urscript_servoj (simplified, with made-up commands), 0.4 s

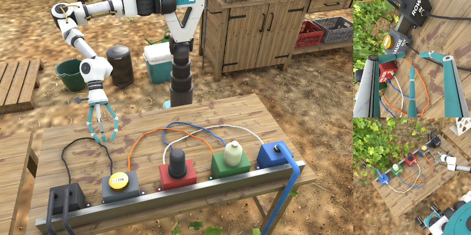R joints 102 88 -121 116 43 -36 -126, 626 -489 911, 70 0 -72, -72 0 -70, 47, tips 0 -30 199, 26 15 199, -26 15 199. Torso joints 332. Base. Camera 1380 -362 1705, -70 16 -69, 24 97 -1
servoj([1.7844, 1.5277, -2.1180, 2.0309, 0.7528, -0.6337, -2.1965])
rq_move(187)
set_thumb([0.000, -0.030, 0.199])
set_index([0.026, 0.015, 0.199])
set_middle([-0.026, 0.015, 0.199])
set_torso([0.332])
set_base([0.000, 0.000, 0.0000])

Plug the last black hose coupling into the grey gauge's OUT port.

servoj([1.8086, 1.5610, -2.0900, 2.0755, 0.8449, -0.7041, -2.2772])
rq_move(175)
set_thumb([0.000, -0.034, 0.199])
set_index([0.029, 0.017, 0.199])
set_middle([-0.029, 0.017, 0.199])
set_base([0.000, 0.000, 0.0003])
